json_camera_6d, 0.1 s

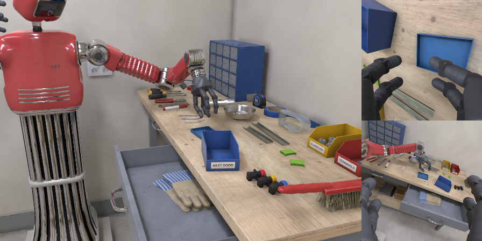R -565 -325 1017, 89 17 42, 44 -5 -90, 126, tips 18 -74 147, 18 74 147, -18 74 147, -18 -74 147. L 105 -29 1289, 21 97 -16, -36 22 91, 38, tips 18 17 146, 18 -37 147, -18 -37 147, -18 24 146. Camera 633, 0 -95 -32
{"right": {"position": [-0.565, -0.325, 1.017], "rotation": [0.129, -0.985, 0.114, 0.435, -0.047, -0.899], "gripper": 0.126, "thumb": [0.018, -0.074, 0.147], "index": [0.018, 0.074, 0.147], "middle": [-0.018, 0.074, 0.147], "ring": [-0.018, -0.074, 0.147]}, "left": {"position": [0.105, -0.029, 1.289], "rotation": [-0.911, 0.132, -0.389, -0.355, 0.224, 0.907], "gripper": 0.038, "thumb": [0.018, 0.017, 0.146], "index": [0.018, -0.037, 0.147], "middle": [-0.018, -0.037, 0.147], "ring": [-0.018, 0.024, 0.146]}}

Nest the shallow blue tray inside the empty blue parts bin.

{"right": {"position": [-0.565, -0.325, 1.017], "rotation": [0.129, -0.985, 0.114, 0.435, -0.047, -0.899], "gripper": 0.126, "thumb": [0.018, -0.074, 0.147], "index": [0.018, 0.074, 0.147], "middle": [-0.018, 0.074, 0.147], "ring": [-0.018, -0.074, 0.147]}, "left": {"position": [0.105, -0.029, 1.289], "rotation": [-0.911, 0.132, -0.390, -0.355, 0.224, 0.907], "gripper": 0.019, "thumb": [0.018, -0.004, 0.140], "index": [0.018, -0.037, 0.147], "middle": [-0.018, -0.037, 0.147], "ring": [-0.018, 0.007, 0.141]}}
